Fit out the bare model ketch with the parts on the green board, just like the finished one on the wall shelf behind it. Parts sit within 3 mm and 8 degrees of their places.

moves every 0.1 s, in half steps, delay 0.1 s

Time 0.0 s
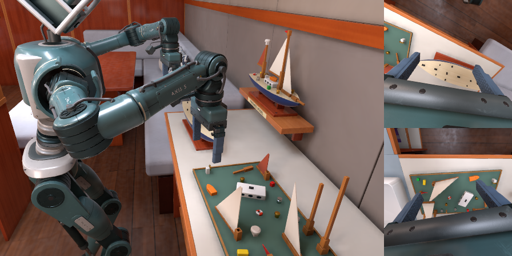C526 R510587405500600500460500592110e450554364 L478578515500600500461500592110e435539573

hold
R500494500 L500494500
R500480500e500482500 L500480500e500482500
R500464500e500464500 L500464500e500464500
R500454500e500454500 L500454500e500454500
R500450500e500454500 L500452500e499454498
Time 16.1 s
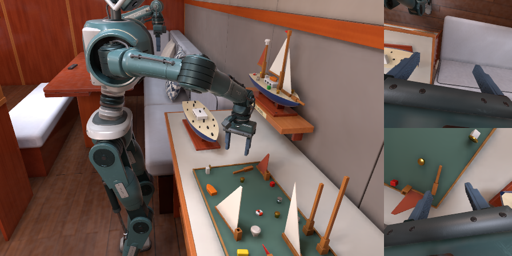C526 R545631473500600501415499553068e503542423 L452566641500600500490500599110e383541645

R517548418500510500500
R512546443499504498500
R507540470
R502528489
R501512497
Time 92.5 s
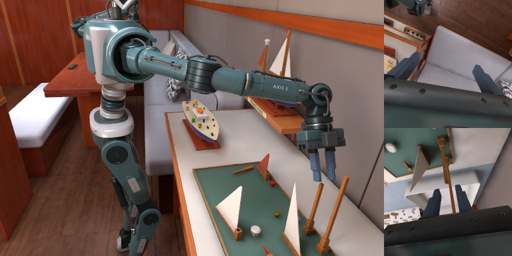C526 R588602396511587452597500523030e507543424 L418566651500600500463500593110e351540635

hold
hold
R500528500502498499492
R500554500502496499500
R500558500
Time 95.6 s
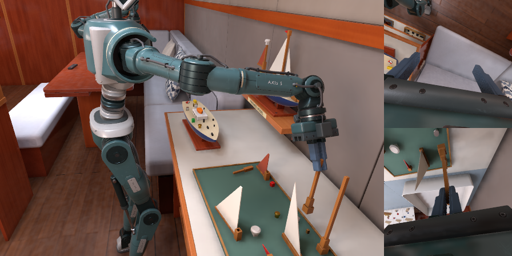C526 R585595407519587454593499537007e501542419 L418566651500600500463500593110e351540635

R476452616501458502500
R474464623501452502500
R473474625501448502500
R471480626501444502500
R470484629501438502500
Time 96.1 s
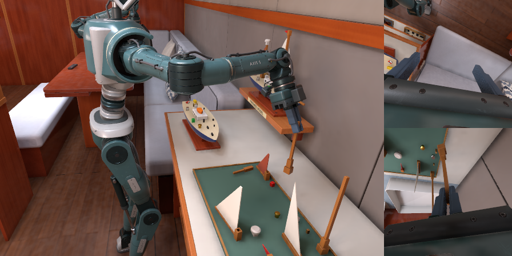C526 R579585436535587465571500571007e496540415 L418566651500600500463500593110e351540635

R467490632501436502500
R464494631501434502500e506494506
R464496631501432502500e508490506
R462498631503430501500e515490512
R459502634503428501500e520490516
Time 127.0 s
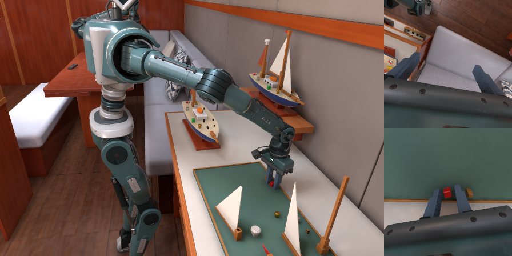C526 R575651451500600500455500589028e515553435 L418566651500600500463500593110e351541636

hold
hold
hold
R500496500
R500480500
R498462505500498500500
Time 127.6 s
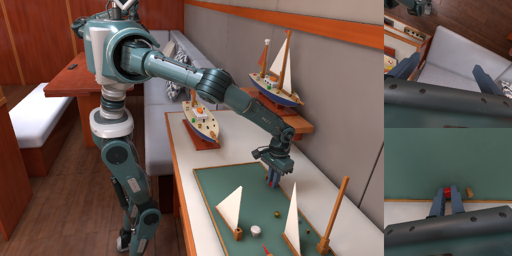C526 R575650451500600500454500589013e515552434 L418566651500600500463500593110e351541636

R482450529500494500500
R465452558500486500500
R451466586500472500500e497472492
R441480605501458502500e506478506
R441484613501446502500e514486516
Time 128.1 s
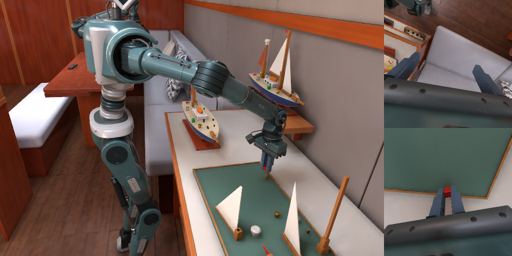C526 R567639466500600500440500580013e513545431 L418566651500600500463500593110e351541636

R442482615501440502500e520490527
R446476615501436502500e525486536
R449470617500432500500e531488548
R449468617500432500500e531484553
R446470615501434502500e532486563 Le497498499
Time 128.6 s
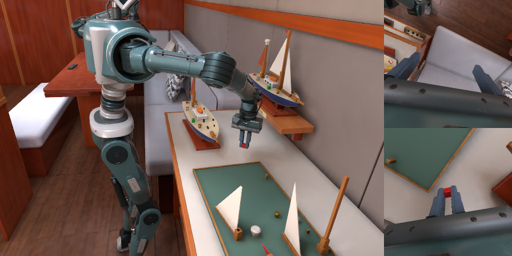C526 R551632498500600500405500532013e520541442 L418566651500600500463500593110e351541636

R443470612501440502500e532486569
R441470613501444502500e530488574
R436474610500454500500e526488584
R436476609502464499500e521488588
R442484596501480502500e516494583
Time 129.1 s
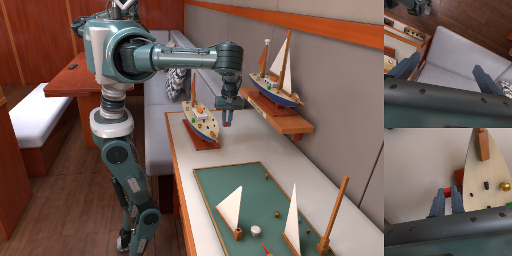C526 R537625526499600499401499484013e527539459 L418566651500600500463500593110e351540635

R449494581501494502500e511502575
R467510553
R484520527
R493516511
hold
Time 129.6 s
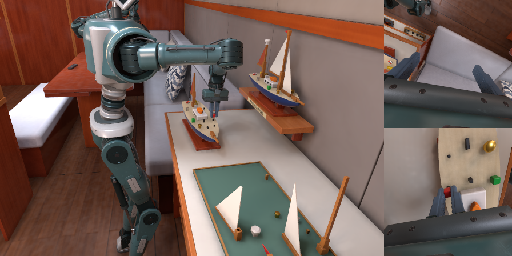C526 R526625544499600500403499475013e530539476 L418566651500600500463500593110e351540635

hold
hold
R502502499
R502504499
R500508500
R500508500
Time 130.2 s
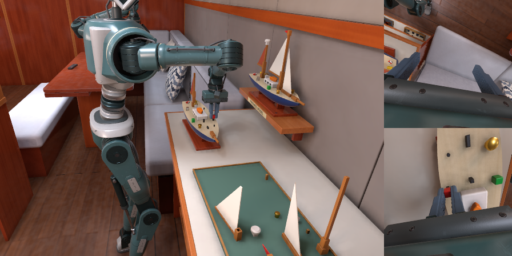C526 R526626545499600500403499475013e530540476 L418566651500600500463500593110e351540635

R500508500
R500508500
R500510500
R500508500
R500506500
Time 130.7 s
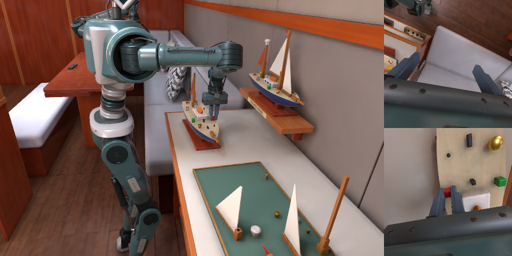C526 R526629545499600500403499475013e530542477 L418566651500600500463500593110e351540635

hold
hold
R500500500500500500517
hold
hold
hold
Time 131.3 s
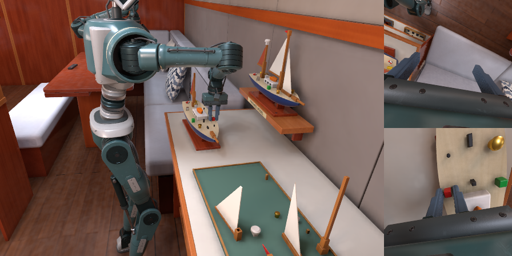C526 R526629545499600500403499475025e530542477 L418566651500600500463500593110e351540635

R500498500
R500480500
R504462494500502500500
R516456467502514499500
R533460436504528501500e489470419
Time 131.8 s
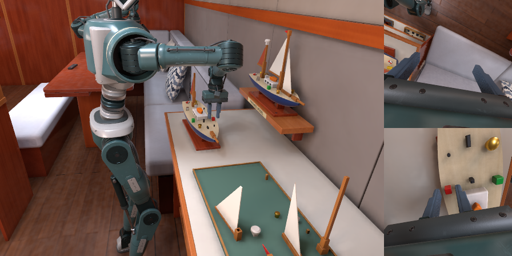C526 R526625544499600500403499476030e530540476 L418566651500600500463500593110e351540635

R546486411509544501500
R554512397511556501500
R558526391511564501500
R558530396512568498500e458514402
R557530400511572494500
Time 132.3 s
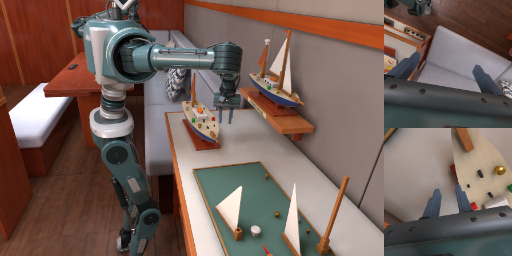C526 R538623521501600508402499519030e524539448 L418566651500600500463500593110e351541635

R554524405510572492500
R553522408510572492500
R554520410508572491500
R554518412507572489500
R555516414507572489500e474506469
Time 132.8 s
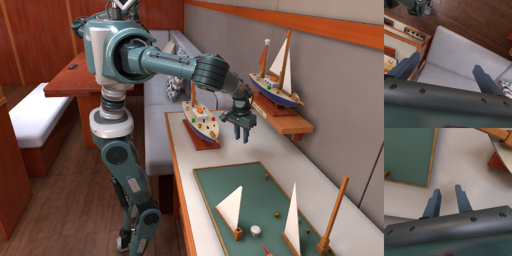C526 R555630492517598512442500582030e509544426 L418566651500600500463500593110e351541636

R554514412504574488500e478500478
R554512410502572487500
R551512409502572487500
R551512402500574487500
R548512399497574486500
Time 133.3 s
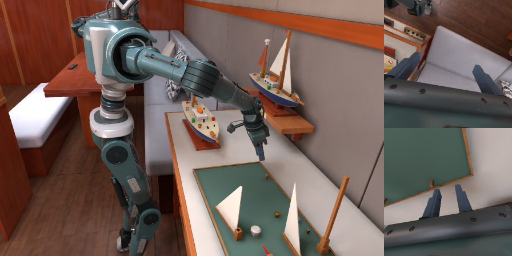C526 R568634470531595500501499600030e505545422 L418566651500600500463500593110e351540635

R542514395495572487500
R537514386494572487500e509502508
R531514380492572490500
R524514373490568491500
R516516372491562492500
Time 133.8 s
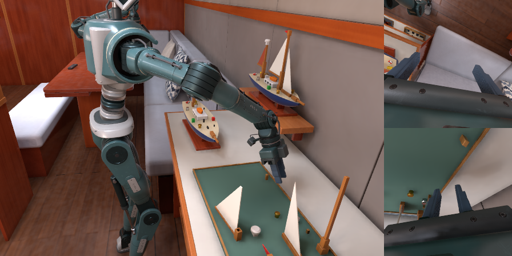C526 R579638439532591473565500576030e506547423 L418566651500600500463500593110e351541635

R513514382494550494500
R509514402494536496500
R506512430495524498500
R505510460497512499500
R502506480
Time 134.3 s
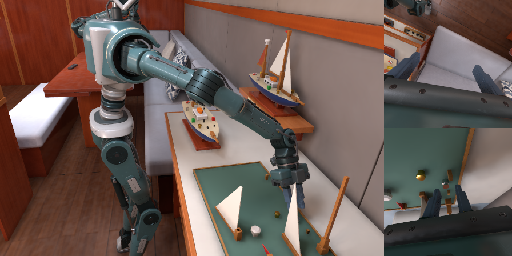C526 R582642409520587455591500541030e509553427 L418566651500600500463500593110e351541636

hold
R500500500500500500500
hold
R500504500
R500518500e508504510
R500530500e512508517
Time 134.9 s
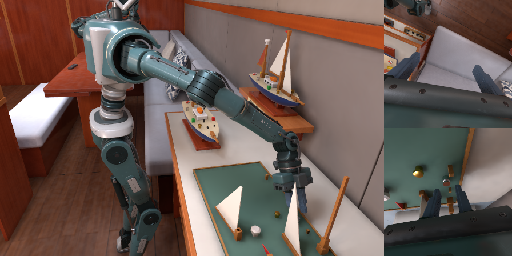C526 R583643407520587455591500541030e510553428 L418566651500600500463500593110e351541636

R500530500
R500524500
R500512500
R500504500
hold
